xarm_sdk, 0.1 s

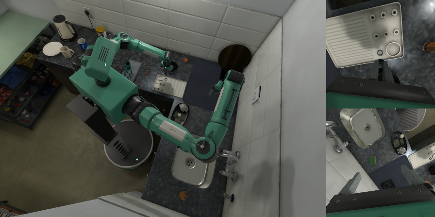R 428 -548 1362, 0 0 -100, 0 100 0, 110. L 635 -19 954, 0 0 -100, 2 100 0, 11. Base. Camera -169 -551 2223, 35 23 -91, 62 -79 4
right.set_servo_cartesian([427.9, -548.0, 1361.8, 179.9, -0.1, 179.9])
right.set_gripper_position(850)
left.set_servo_cartesian([635.4, -18.8, 953.9, -179.7, 0.2, 178.9])
left.set_gripper_position(86)
base.move(0.0, 0.0, 0.0)

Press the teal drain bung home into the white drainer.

right.set_servo_cartesian([428.0, -546.9, 1362.0, 180.0, 0.0, 179.9])
left.set_servo_cartesian([636.4, -18.5, 914.1, -179.6, 0.4, 179.0])
left.set_gripper_position(0)
base.move(0.0, -0.1, 0.0)
